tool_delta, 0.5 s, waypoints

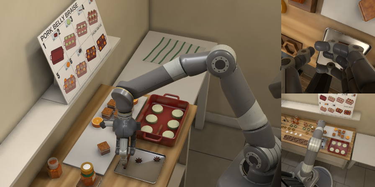R -79 1284 1125, -1 96 -28, 8 28 96, 20, tips 0 -47 176, 30 -18 147, 0 -3 167, -30 -18 147. Base. Camera 1376, -1 65 76, 100 1 0

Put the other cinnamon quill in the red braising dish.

R492497503501519561500t500500500i500499500m500500500r500499500 B500500500
